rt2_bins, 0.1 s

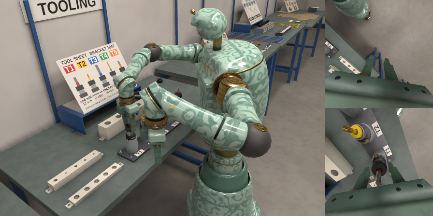R 490 109 966, 1 -1 -100, -58 82 -1, 52. L 368 457 1064, 0 0 -100, 0 100 0, 30. Base. Camera 367 1116 1602, -2 -88 -48, -100 5 -4

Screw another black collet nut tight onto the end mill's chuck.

0 129 128 128 127 128 128 226 128 128 128 128 128 128 186 128 128 128
